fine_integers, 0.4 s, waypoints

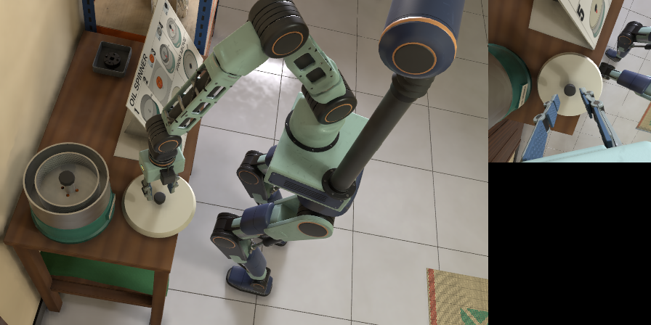R 343 277 99, 0 -1 -100, -70 -71 1, 50. Base. Camera 122 874 1375, 3 -52 -86, -93 -33 17
34321,27727,9904,28956,-11907,21,4996,0,0,0

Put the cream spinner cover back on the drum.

34274,27724,9183,29044,-11713,19,4997,-10,-11,0
